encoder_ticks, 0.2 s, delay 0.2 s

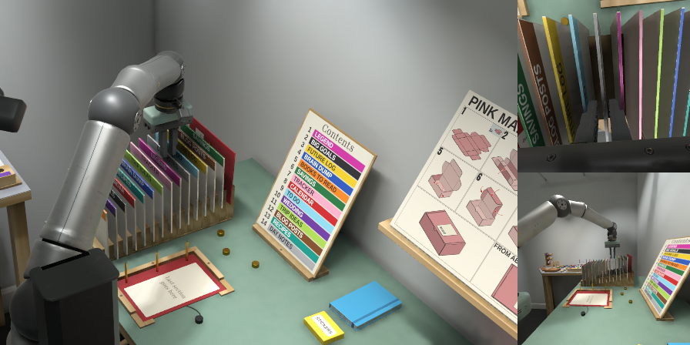R joints 54 44 11 63 -8 73 -45, 466 -483 202, 0 0 -100, -1 100 0, 13. Torso joints 494. Camera -1069 356 1282, 68 -49 -54, -56 -83 6
2665,2547,2168,2770,1961,2883,1539,13,494

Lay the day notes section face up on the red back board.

2665,2555,2165,2796,1961,2848,1540,13,494
